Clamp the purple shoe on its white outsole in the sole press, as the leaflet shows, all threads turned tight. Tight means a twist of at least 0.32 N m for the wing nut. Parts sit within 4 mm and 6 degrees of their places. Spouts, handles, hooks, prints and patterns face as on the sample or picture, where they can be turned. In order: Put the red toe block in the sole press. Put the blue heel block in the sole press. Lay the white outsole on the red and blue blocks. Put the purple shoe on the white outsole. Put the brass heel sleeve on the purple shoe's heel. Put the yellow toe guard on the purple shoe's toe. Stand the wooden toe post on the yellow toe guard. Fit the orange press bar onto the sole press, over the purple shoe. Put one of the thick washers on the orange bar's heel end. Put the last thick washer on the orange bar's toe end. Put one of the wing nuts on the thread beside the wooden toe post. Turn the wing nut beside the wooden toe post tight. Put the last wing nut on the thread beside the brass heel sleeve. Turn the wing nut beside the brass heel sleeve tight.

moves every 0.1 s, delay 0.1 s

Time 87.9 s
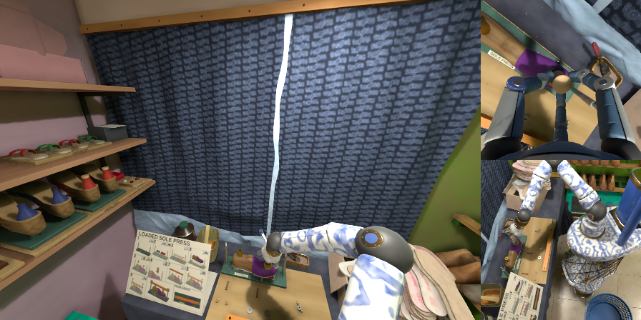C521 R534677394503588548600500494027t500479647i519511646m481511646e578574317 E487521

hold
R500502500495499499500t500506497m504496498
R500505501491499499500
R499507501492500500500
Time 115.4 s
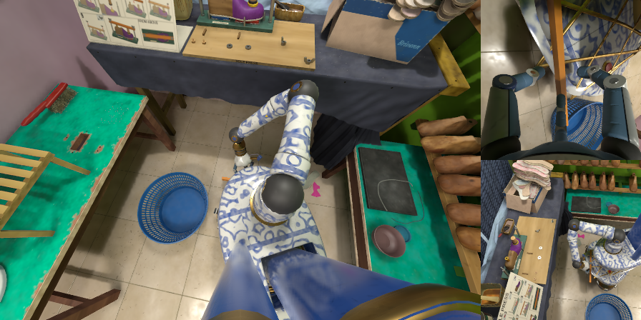C566 R508709326521586454439475425058t500463647i532519647m468519647e552598359 E485566

R511500490512482517500
R510500490511483516500
R508500491509485514500
R507500493508487512500
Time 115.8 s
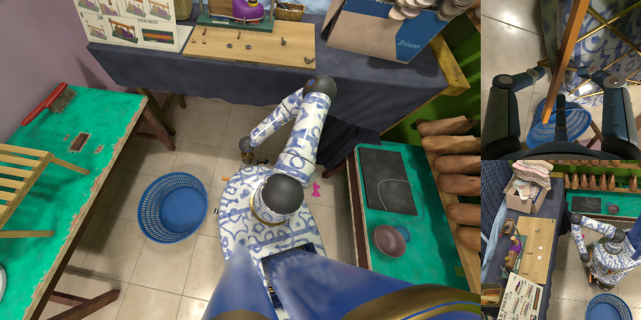C566 R512710323508596474468477408058t500463647i532519647m468519647e561591354 E485566

R505500495506491509500
R504500496504494505500
R501500498502497502500
R500500500
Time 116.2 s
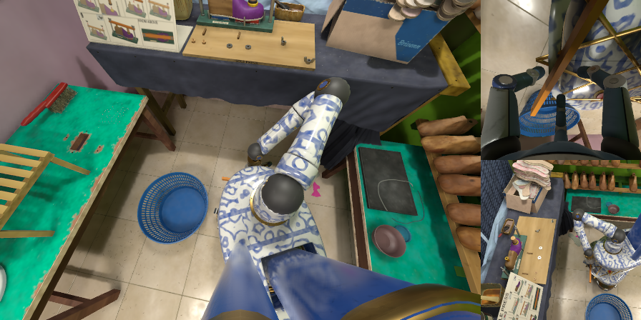C566 R514710320498598483485483403058t500463647i532519647m468519647e568590350 E485566

hold
hold
Re505505498
Re517514493
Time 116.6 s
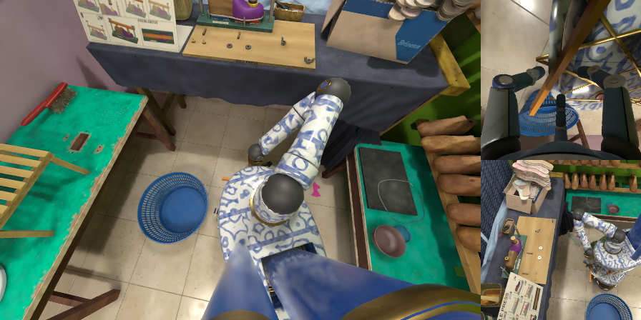C566 R514710320498599483486483402058t500463647i532519647m468519647e568590350 E485566

Re526522488
R500500500500500501500e528527484
R499501499t500505500i496498500m503498500e527528484
R500504499501500500500t500506500i495497500m504497500e515523490
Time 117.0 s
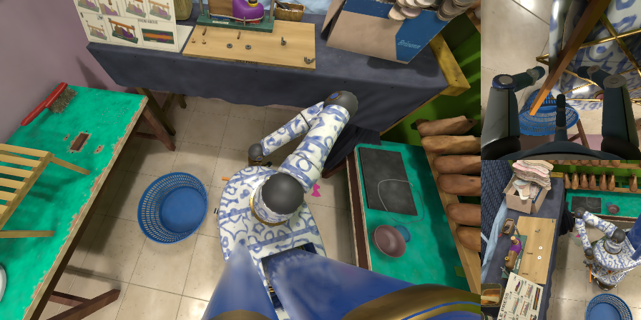C566 R514710320497598483486483403058t500463647i532519647m468519647e578598346 E485566

R500508499502500499500t500506500m504497500
R500511498503500499500t500504500i495497500m504497500
R500512497503500499500t500506498i494496498m506497498
R500513497503500500500t500501500i499499500m501500500
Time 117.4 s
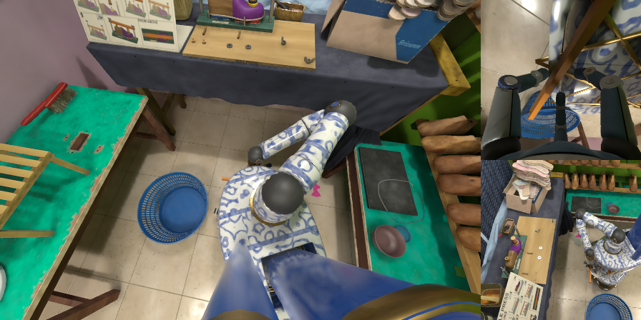C566 R514713320498599486486486402045t500470647i526516647m473515647e581606344 E485566

R500513498503500500500i500499500m501500500
R500510498503500500500m500500501
R500507498
R500504499
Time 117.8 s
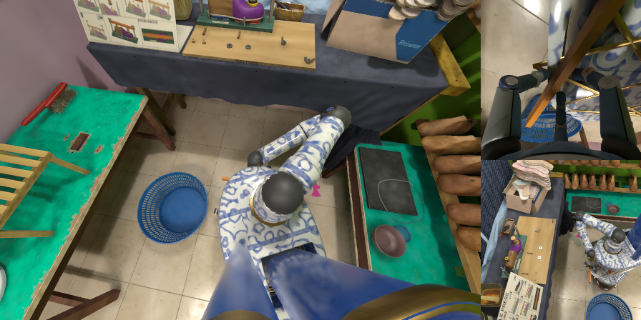C566 R514718319498599490486490402042t500471647i525514647m474515647e581612344 E485566

hold
hold
Rt500502500i499500500m501499500
Rt500507500i494497500m506496500
Rt500513500i490495500m511494500
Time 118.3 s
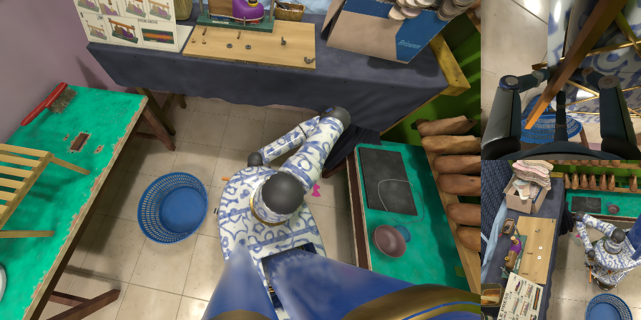C566 R514719319498599490486490402041t500472647i525514647m475514647e581613344 E485566

Rt500513500i490494500m511494500
Rt500511500i489494500m511494500
Rt500501500i495497500m505497500
R501500500i494497499m505496499
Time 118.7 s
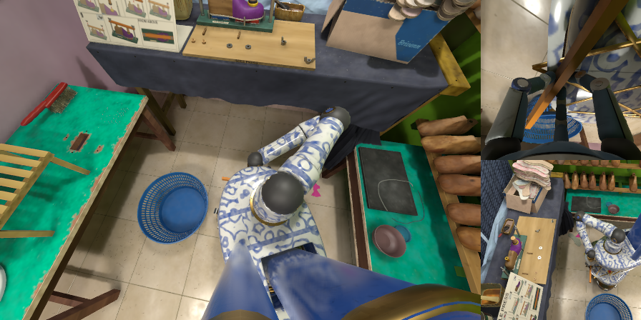C566 R514719319498599490486490402018t500482648i515509648m486509648e581613344 E485566

Rt500510495i492495495m508494495
Rt500519491i483489489m518489488
Rt500526487i476485482m525484481
Rt500525486i479485483m522484482
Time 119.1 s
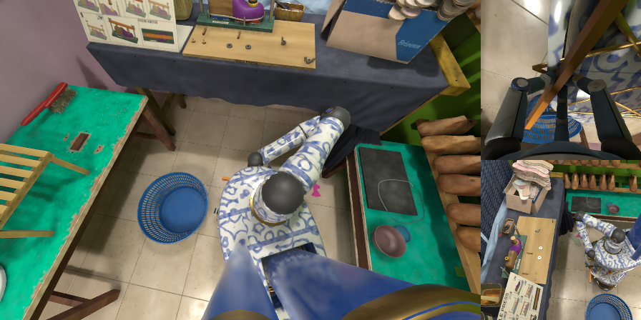C566 R514719319498599490486490402009t500483647i507508644m494508645e581613344 E485566

Rm519485484
Ri482486485
Rm518485485
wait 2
R500497500
